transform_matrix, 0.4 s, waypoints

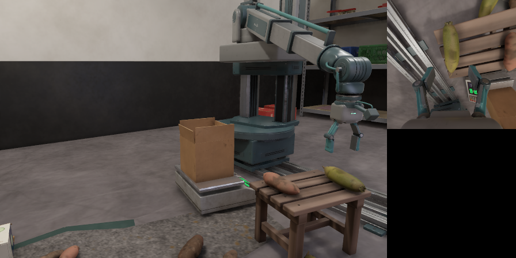R 421 610 313, -2 -3 -100, 85 -53 0, 72. Base. Camera 1277 892 550, -66 -72 -21, -74 68 -2
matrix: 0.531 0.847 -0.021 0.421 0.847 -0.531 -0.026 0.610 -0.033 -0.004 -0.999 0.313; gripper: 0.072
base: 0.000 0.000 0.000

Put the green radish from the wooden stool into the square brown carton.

matrix: 0.543 0.839 -0.021 0.426 0.839 -0.544 -0.026 0.620 -0.034 -0.004 -0.999 0.219; gripper: 0.070
